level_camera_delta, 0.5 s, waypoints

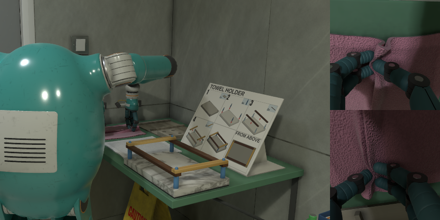R -149 489 1889, -2 100 3, -48 -4 88, 1, tips 0 -26 144, 12 -8 143, -12 -8 142. L -300 488 1806, -1 100 1, -50 -2 87, 0, tips 0 -8 140, 12 -22 146, -12 -22 145. Base. Camera 507, 1 21 98, 100 -3 0

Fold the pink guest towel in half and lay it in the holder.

R498482499498499500499t500516495i500492495m500492495 L503482501499500499500t500489493i500515495m500514496 B500500500
